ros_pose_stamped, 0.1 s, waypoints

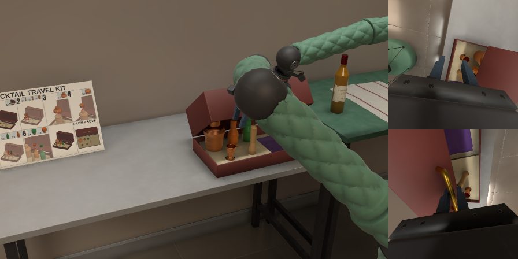R 714 -163 258, 35 -8 -93, -82 46 -34, 17. L 715 46 261, 24 7 -97, 86 -48 17, 40. Base. Camera -47 1292 956, 55 -71 -45, -79 -61 0
right_pose: {position: {x: 0.7144, y: -0.1627, z: 0.2580}, orientation: {x: -0.502, y: 0.846, z: -0.126, w: 0.131}}
right_gripper: {position: 0.0165}
left_pose: {position: {x: 0.7152, y: 0.0458, z: 0.2606}, orientation: {x: 0.852, y: 0.508, z: 0.121, w: 0.030}}
left_gripper: {position: 0.0400}
base: {forward: 0.0000, left: 0.0000, turn_left: 0.000}

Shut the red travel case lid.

right_pose: {position: {x: 0.6746, y: -0.1400, z: 0.1990}, orientation: {x: -0.497, y: 0.840, z: -0.170, w: 0.134}}
right_gripper: {position: 0.0164}
left_pose: {position: {x: 0.7151, y: 0.0464, z: 0.2606}, orientation: {x: 0.851, y: 0.510, z: 0.121, w: 0.029}}
